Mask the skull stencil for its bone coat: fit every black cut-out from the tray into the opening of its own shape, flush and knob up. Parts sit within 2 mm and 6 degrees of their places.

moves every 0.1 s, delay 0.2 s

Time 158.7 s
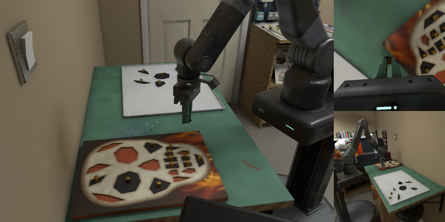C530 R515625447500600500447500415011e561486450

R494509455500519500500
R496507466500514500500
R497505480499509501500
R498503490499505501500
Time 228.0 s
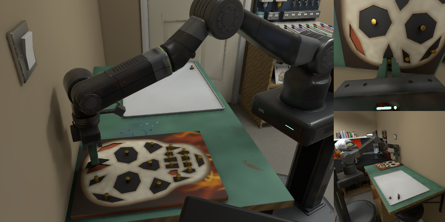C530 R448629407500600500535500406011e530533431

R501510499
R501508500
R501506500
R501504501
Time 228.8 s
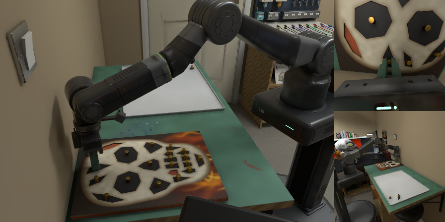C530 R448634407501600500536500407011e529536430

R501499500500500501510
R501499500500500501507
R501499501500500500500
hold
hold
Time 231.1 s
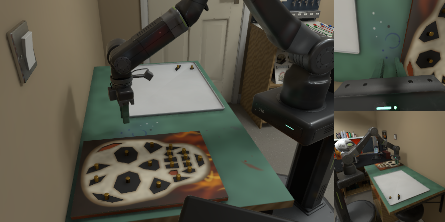C530 R466625462500600500534500406027e537506460

R521499561501501500500
R521499561
R522499561501501500500
R522499561
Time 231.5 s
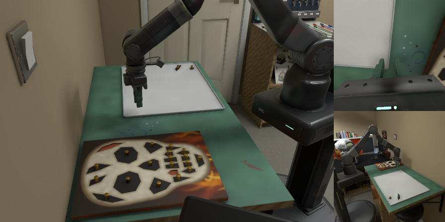C530 R475625489500600500533500405027e539501475

R522499560500501500500
R522499560
R522499561
R522499561501501500500
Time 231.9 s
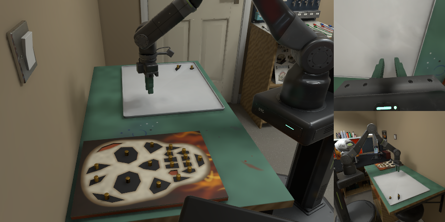C530 R484625516500600499531499405027e542499490

R521499561
R521499561
R522499561501501500500
R522499560
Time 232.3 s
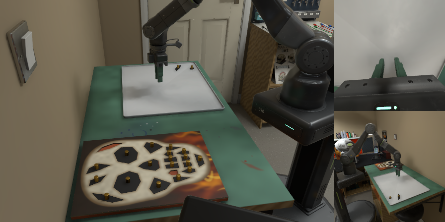C530 R493625543500600499531499405027e546500506

R522500560500501500500
R521503561
R521504561501501500500
R521507559
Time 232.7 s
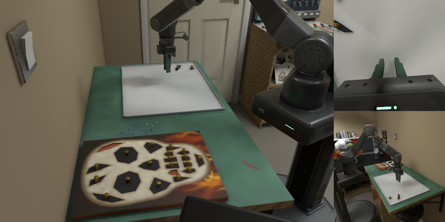C530 R501625570500600499529499404027e549504521

R520508556
R517508548500501500500
R514507538
R510505526
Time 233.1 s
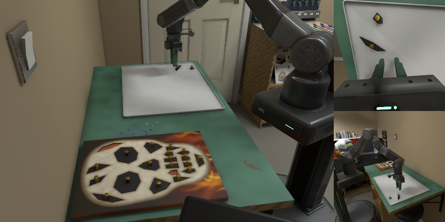C530 R509629595500600499528499404027e552513536

R506503515
R503501506501500500500
hold
hold
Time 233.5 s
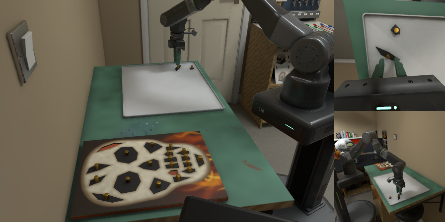C530 R512631603500600500528500404027e553516541

R500499499
hold
hold
R500499499
R500499498
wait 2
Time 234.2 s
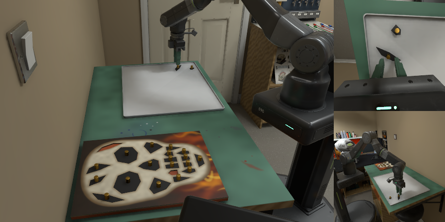C530 R512631603500600500528500404027e553516541

hold
R501505501
R502510503
R502512502
R501509501500500500473
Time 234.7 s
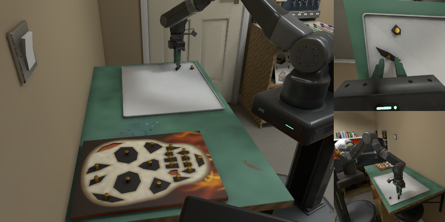C530 R512633603500600500528500404027e553518541

R501505500
R501503499
hold
hold
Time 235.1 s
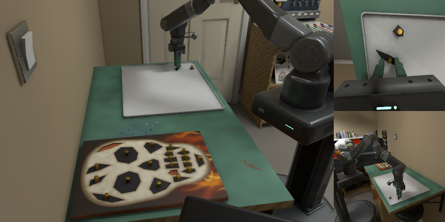C530 R513636604500600500528500404023e552520542

hold
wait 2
R501493500
R500486499
R498481494500501500500
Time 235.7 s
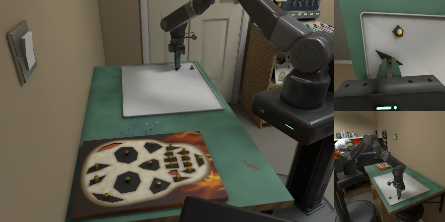C530 R513635604500600500528499404011e553519542

R496480487
R492481475500503500500
R488482464500504500500
R483486452500505500500
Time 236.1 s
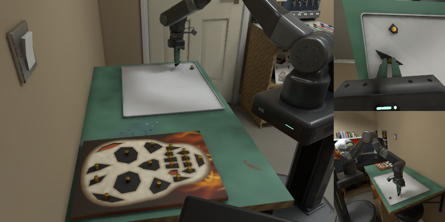C530 R511627598500600500525500403011e553513537

R480491443500506500500
R478496438500507500500
R478498436500507500500
R477499436499507500500
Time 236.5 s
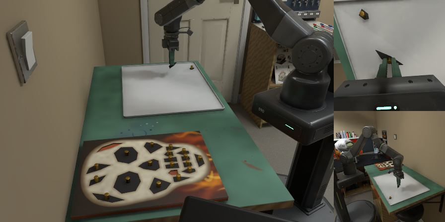C530 R502623574500600500517500401011e550504523

R478499436499507500500
R478499436500507500500
R478499436500507500500
R477499436499508501500
